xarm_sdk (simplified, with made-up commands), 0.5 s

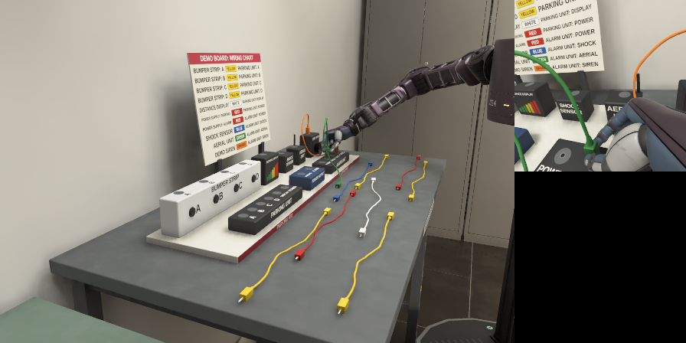R 522 -309 78, 39 66 -64, 87 -50 0, 2, tips 12 28 104, 13 48 105, 6 37 53, -9 37 47, -18 35 43. Base. Camera 858 1140 396, -6 -96 -26, -100 6 -1
arm.set_servo_cartesian([522.4, -309.1, 77.7, 179.7, -49.9, 60.1])
arm.set_gripper_position(26)
arm.move_thumb(12.3, 27.7, 104.3)
arm.move_index(13.3, 48.1, 105.4)
arm.move_middle(5.9, 37.3, 53.2)
arm.move_ring(-8.6, 36.5, 47.1)
arm.move_little(-18.4, 35.1, 42.9)
base.move(0.0, 0.0, 0.0)

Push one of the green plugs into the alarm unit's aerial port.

arm.set_servo_cartesian([522.4, -309.6, 74.6, 179.8, -50.1, 60.0])
arm.set_gripper_position(0)
arm.move_thumb(13.5, 41.4, 99.7)
arm.move_index(15.4, 35.1, 100.6)
arm.move_middle(5.8, 37.3, 53.0)
arm.move_ring(-8.7, 36.7, 47.0)
arm.move_little(-18.0, 35.1, 42.8)
base.move(-0.1, 0.1, 0.0)
